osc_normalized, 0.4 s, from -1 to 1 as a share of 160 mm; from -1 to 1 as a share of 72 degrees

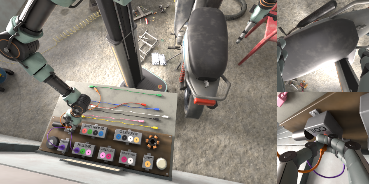R 49 -637 60, -27 -62 -74, 96 -10 -27, 0, tips 0 -6 143, 12 -3 142, -12 12 147. L 502 329 220, 0 0 -100, 0 -100 0, 126, tips 0 75 145, 12 -74 147, -12 -74 147. Base. Camera 501 -447 844, -32 24 -91, 76 64 -10

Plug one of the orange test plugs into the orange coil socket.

[0.006, 0.002, 0.039, 0.000, 0.000, 0.000, 1.00, 0.000, -0.057, 0.041, 0.000, 0.026, 0.018, 0.000, 0.065, 0.036, 0.000, 0.000, 0.000, 0.000, 0.000, 0.000, -1.00, 0.000, 0.000, 0.000, 0.000, 0.000, 0.000, 0.000, 0.000, 0.000, 0.000, 0.000, 0.000]
